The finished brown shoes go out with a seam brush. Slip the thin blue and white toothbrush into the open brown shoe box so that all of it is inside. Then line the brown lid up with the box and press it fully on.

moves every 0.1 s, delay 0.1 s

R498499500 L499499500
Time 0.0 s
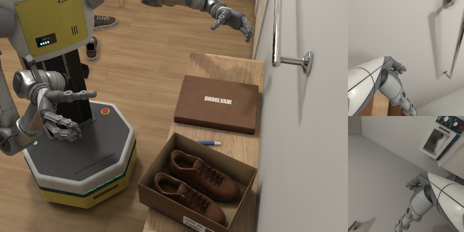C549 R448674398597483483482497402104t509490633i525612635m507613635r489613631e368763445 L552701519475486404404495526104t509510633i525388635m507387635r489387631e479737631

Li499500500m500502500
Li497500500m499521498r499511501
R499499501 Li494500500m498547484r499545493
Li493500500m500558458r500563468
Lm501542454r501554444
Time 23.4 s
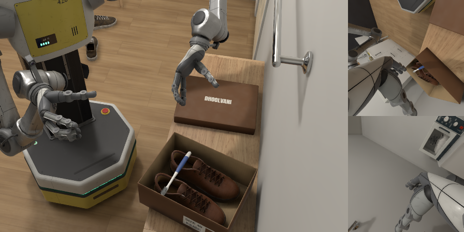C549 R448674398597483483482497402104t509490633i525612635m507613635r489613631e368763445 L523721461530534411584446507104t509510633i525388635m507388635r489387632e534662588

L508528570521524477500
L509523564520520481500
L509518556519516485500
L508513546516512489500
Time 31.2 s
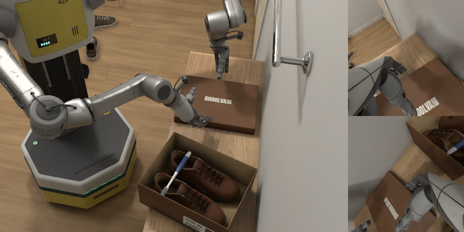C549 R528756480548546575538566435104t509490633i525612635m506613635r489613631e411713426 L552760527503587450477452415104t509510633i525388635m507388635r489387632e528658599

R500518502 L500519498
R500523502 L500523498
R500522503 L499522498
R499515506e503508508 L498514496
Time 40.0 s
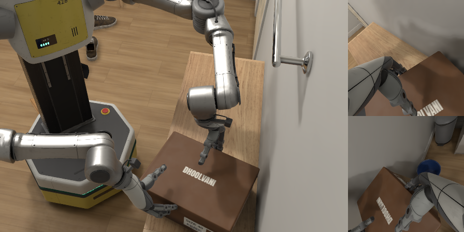C549 R499747387569546555517564425101t509490633i525606637m506609636r489613631e372701399 L534750421490588453452454425098t509510633i524397637m505396637r488387631e529678508

R495476496i498495501m500503500 L502476508i500495499m501496500
R495465500i499500500m501503499 L499465505i501490498m501491499
R491457502i501510498 L492457503i501491497m501491498
R487454502i502512497e488475494 L486455503
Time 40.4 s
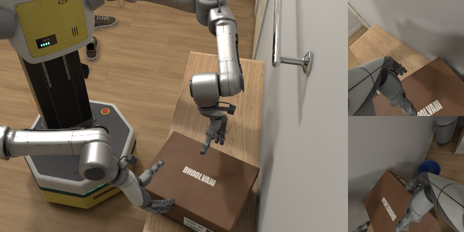C549 R497733386569545557518565426101t509490633i523602637m506612635r489613631e369694397 L534737424490587451453453426103t509510633i524392636m506390636r488387631e531671513

R481457503e484476494 L482457504
R480461505i501505499e482478495 L480462504
R483470504 L482470503
R488479503 L487479502
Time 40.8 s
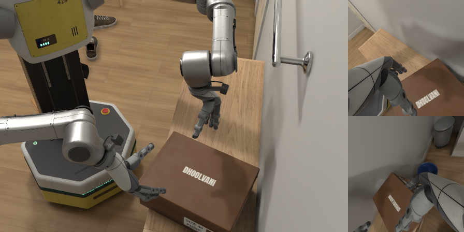C549 R490719387569545557518565426104t509490633i525612635m507612635r489613631e363686395 L527722425490587451453453426104t509510633i524393636m506388635r488387631e531664514

R493489502 L494489501
hold
hold
L499499501
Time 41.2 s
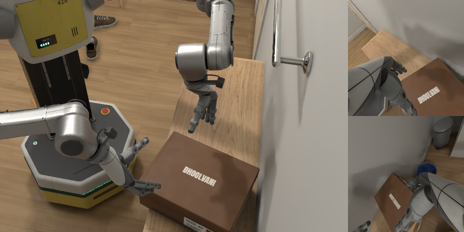C549 R488715387569545557518565427104t509490633i525612635m507612635r489613631e360683394 L525718425490587452453453426104t509510633i524393636m506388635r488387631e530662514

hold
hold
hold
hold
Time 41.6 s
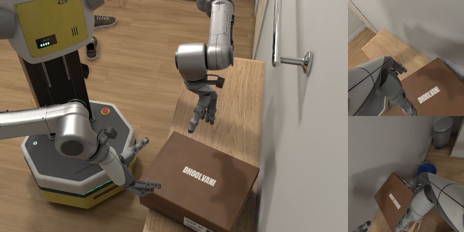C549 R488715387569545557518565427104t509490633i525612635m507612635r489613631e360683394 L525718425489587452453453426104t509510633i524393636m506388635r488387631e530662514

hold
hold
hold
hold
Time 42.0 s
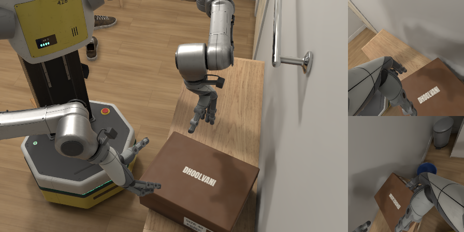C549 R488715387569545557518566427104t509490633i525612635m507612635r489613631e360683394 L525718425489587452453453426104t509510633i524393636m506388635r488387631e530662514

done
